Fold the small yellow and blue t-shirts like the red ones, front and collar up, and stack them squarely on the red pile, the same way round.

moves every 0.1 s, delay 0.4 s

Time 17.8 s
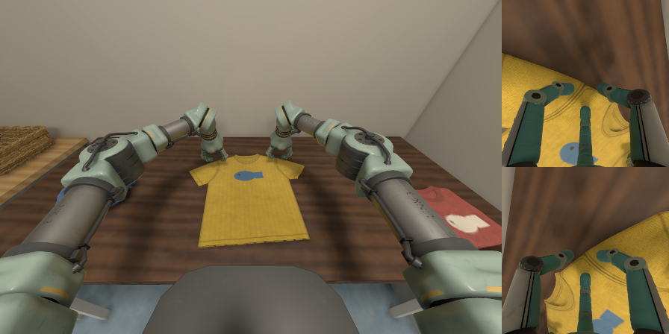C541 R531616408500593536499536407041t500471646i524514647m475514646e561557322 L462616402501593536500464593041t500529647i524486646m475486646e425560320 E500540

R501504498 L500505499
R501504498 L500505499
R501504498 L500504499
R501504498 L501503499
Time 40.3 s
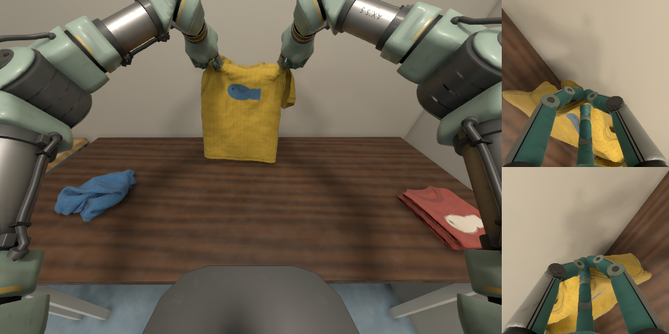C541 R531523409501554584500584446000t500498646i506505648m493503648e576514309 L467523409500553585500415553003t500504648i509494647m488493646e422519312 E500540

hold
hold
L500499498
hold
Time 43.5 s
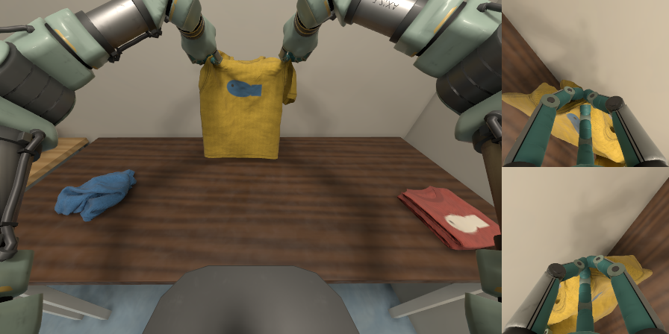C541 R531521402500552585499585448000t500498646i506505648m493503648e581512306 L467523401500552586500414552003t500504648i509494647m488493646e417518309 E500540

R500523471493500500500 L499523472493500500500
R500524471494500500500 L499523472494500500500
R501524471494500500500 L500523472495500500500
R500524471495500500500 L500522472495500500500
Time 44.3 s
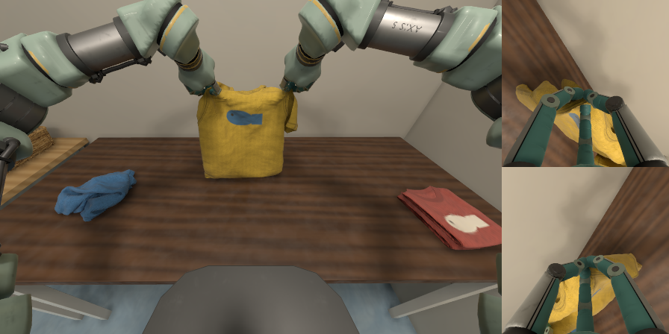C541 R531538382500564577500577436000t500498646i506505648m493503648e591513303 L467540383501563577500423563003t500504648i509494647m488493646e407521306 E500540

R500523472494500500500 L500523473495500500500
R500523472494500500500 L500523473494500500500
R500523472494500500500 L500523473493500500500
R500524471493500500500 L500523473492500500500
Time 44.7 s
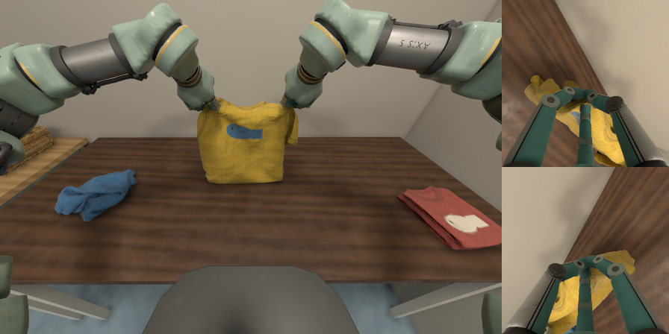C541 R531547373500568573499573432000t500498646i506505648m493503648e595515302 L467549373501568573500427568003t500504648i509494647m488493646e403523305 E500540

R500524472492499500500 L500523473492500500500
R500524472492500500500 L500523473492500500500
R500524472492500500500 L500524473492500500500
R500524472492500500500 L500524473492500500500
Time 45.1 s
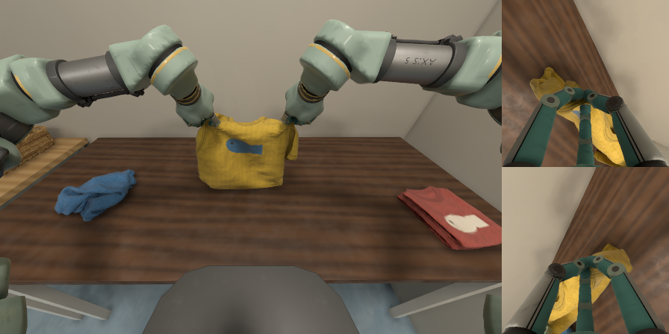C541 R531555364500573569499569427000t500498646i506505648m493503648e597516302 L467556365501573569500431573003t500504648i509494647m488493647e401524305 E500540

R500524472492500500500e502506502 L500524473492500500500
R500523472492500500500 L500523474492500500500
R500524472491500500500 L500523474492500500500
R500524472491500500500 L500524474492500500500
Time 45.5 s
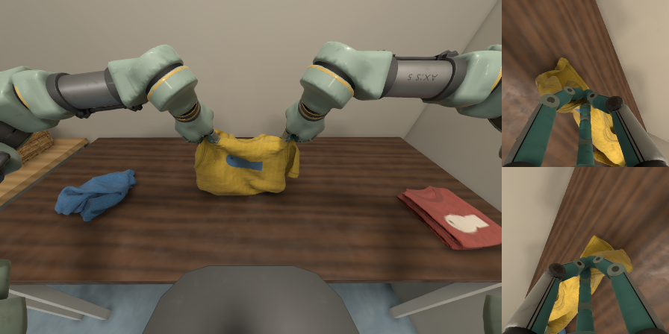C541 R531565354500580561500561420000t500498646i506505648m493503648e599519302 L467566355501579561500439579003t500504648i509494647m488493647e399528305 E500540

R500525472491500500500 L500524474491500500500
R500524473491500500500 L500524474491500500500
R500524473491500500500 L500523474491500500500
R500524473491500500500 L500524474491500500500
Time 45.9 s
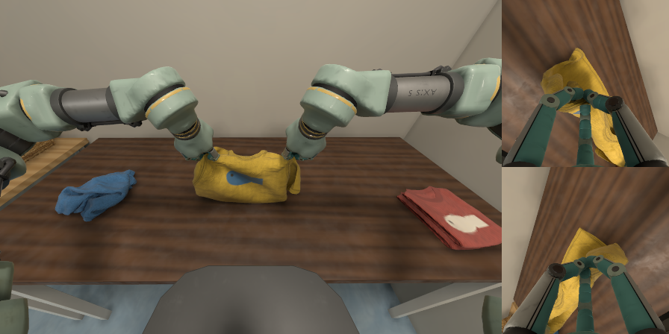C541 R531574344500585552499552415000t500498646i506505648m493503648e600522303 L467575346501585553500447585003t500504648i509494647m488493647e398531305 E500540

R500525473491500500500 L500524474491500501500
R500525473491500500500 L500524474491500501500
R500526473491500500500 L500525474491500500500
R500526473492500500500 L500525474491500500500
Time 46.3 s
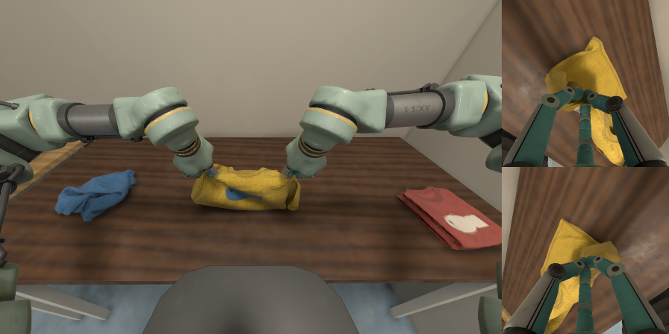C541 R531583335500590543499543410000t500498646i506505648m493503648e601526304 L467584337501590544500456590003t500504647i509494647m488493647e397535306 E500540

R500526474492500500500 L500525474492500500500
R500526474492500500500 L500525475492500500500
R500526474491500500500 L500525475491500500500
R500526474491500500500 L500525475490500500500
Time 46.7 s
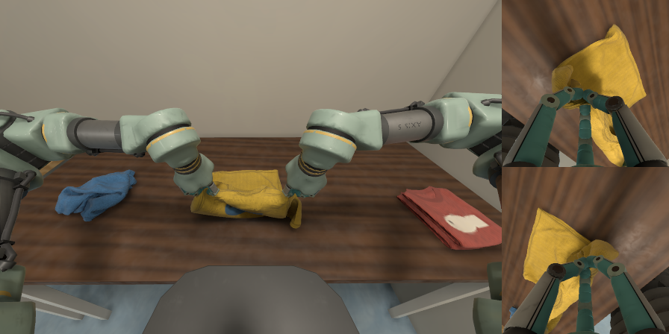C541 R531593326500594534499534406000t500498646i506505648m493503648e601531306 L467593328500594534500466594003t500504647i509494647m488493647e397541308 E500540

R499525474490500500500 L500525474490500500500
R499525474489500500500 L500525474489500500500
R500524473488500500500 L500524473488500500500
R500523472488500500500 L500522473488500500500
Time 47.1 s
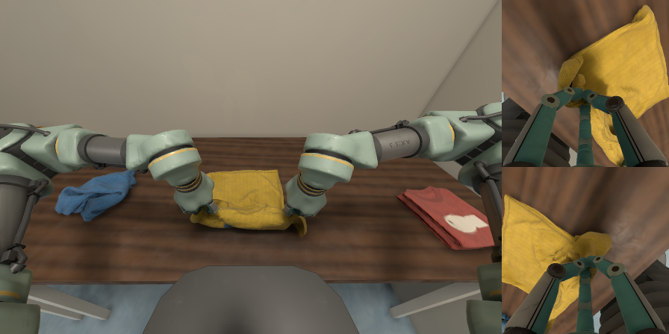C541 R531602317500597524499524403000t500498646i506505648m493503648e600538308 L467602320500597524500476597003t500504647i509494647m488493647e397547309 E500540

R500520473489499500500 L500519474489500500500t500467474
R500516477490500500500 L500516477490500500500
R500511483492500500500 L500511483492500500500
R500506489493500500500 L500506488493500500500
